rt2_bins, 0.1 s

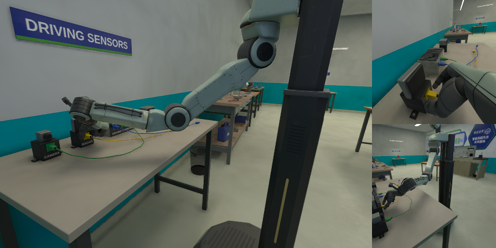R 697 408 62, 63 12 -76, 19 -98 0, 26, tips 19 26 149, 20 88 150, 8 53 86, -13 50 77. Base. Camera -163 783 351, 58 -77 -26, -80 -60 3

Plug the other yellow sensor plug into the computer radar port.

0 128 128 128 128 128 128 195 128 128 128 128 128 128 128 128 129 128 128 128 128 128 128
